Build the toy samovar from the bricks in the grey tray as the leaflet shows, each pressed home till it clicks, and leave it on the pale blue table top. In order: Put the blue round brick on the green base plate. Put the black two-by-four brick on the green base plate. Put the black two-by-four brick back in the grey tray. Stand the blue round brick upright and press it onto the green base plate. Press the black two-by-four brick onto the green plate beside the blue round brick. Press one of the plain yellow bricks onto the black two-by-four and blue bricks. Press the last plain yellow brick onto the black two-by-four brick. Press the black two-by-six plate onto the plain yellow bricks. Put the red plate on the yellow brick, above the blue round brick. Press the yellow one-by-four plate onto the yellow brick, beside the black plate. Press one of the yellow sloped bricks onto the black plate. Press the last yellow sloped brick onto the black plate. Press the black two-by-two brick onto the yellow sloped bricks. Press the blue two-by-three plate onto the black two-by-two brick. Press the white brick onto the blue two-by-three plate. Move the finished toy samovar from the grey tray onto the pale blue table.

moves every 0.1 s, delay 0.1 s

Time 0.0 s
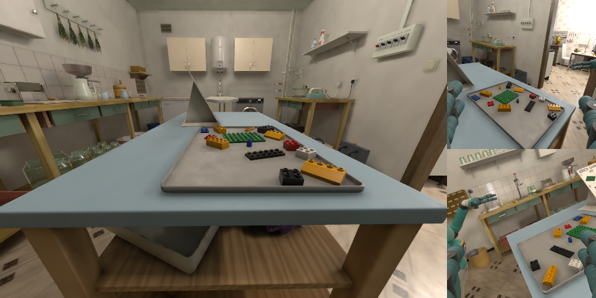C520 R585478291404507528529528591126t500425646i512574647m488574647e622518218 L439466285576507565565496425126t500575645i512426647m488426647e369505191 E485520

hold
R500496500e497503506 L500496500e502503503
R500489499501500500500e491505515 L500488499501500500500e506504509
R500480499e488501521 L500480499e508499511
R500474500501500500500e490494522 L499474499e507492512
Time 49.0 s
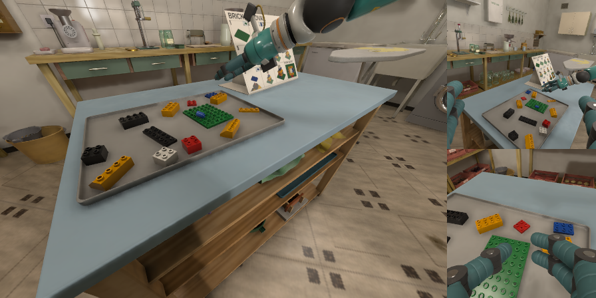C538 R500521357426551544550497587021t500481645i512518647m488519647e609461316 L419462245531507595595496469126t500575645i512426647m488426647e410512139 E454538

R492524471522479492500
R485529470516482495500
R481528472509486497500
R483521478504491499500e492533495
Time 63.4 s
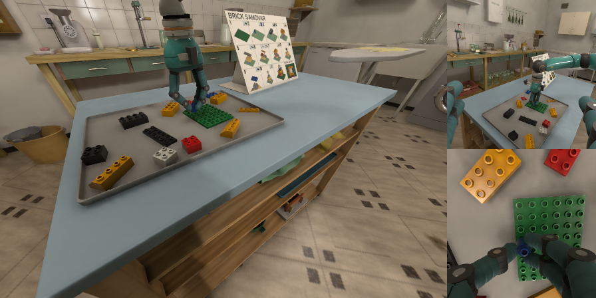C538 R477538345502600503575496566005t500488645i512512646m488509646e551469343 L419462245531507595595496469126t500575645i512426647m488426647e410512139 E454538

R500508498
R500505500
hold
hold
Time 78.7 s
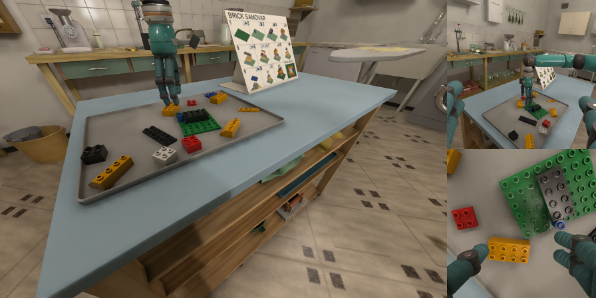C538 R464533353500600498502498400074t500454646i512545647m488545647e539472342 L419462245531507595595496469126t500575645i512426647m488426647e410512139 E454538

R487506510501510500500
R493505506
hold
hold
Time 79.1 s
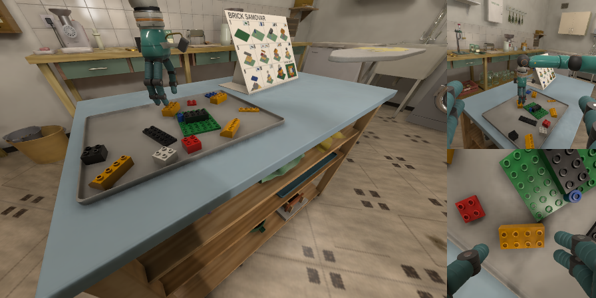C538 R458535357500600499488500401074t500454646i512545647m488545647e532473341 L419462245531507595595496469126t500575645i512426647m488426647e410512139 E454538

hold
R501510499500500501500
R501519498
R501521498500500501500
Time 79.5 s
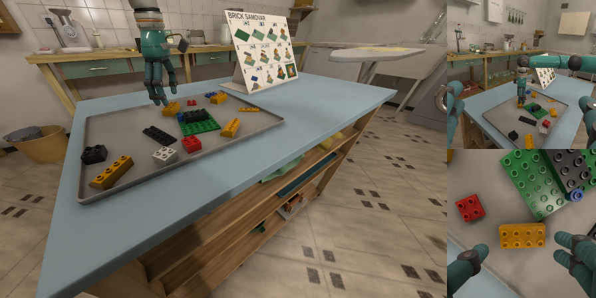C538 R458536357500600500488500401074t500454646i512545647m488545647e532474341 L419462245531507595595496469126t500575645i512426647m488426647e410512139 E454538

R500515499
R500509500
hold
R500500500
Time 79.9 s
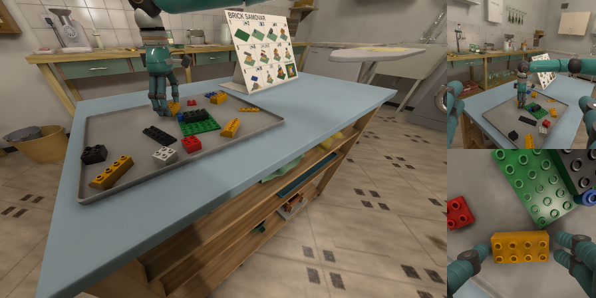C538 R458543356499600500488500401074t500454646i512545647m488545647e532477341 L419462245531507595595496469126t500575645i512426647m488426647e410512139 E454538

hold
Rt500504500i500496500m500496500
Rt500505500i500495500m500495500
hold
Rt500505500i500495500m500495500
Rt500505500i500495500m500495500
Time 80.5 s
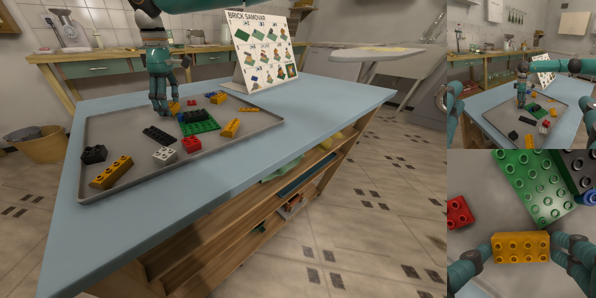C538 R458543356499600500488500401064t500459646i512540647m488540647e532477341 L419462245531507595595496469126t500575645i512426647m488426647e410512139 E454538

Rt500505500i500495500m500495500
Rt500499500i500499500m500499500
Rt500509499i500494499m500494499
Rt500518497i500487498m500487498
Rt500526494i500482497m500482497
R500498500t500524494i500482497m500482497
R500490499t500525493i500480496m500480496
